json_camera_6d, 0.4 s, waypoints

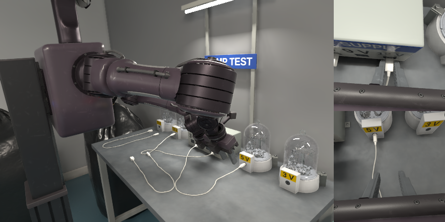R 229 175 809, 46 75 48, 57 17 -81, 37. L 227 195 1069, 52 67 52, 57 18 -80, 17. Base. Camera 1329, -7 -96 -26
{"right": {"position": [0.229, 0.175, 0.809], "rotation": [0.686, -0.641, 0.344, 0.566, 0.172, -0.806], "gripper": 0.037}, "left": {"position": [0.227, 0.195, 1.069], "rotation": [0.637, -0.717, 0.284, 0.567, 0.185, -0.803], "gripper": 0.017}, "base": [0.000, 0.000, 0.000]}

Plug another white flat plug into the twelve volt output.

{"right": {"position": [0.229, 0.175, 0.809], "rotation": [0.684, -0.643, 0.344, 0.567, 0.171, -0.806], "gripper": 0.037}, "left": {"position": [0.244, 0.186, 1.079], "rotation": [0.647, -0.700, 0.302, 0.568, 0.178, -0.804], "gripper": 0.000}, "base": [-0.001, 0.000, 0.000]}
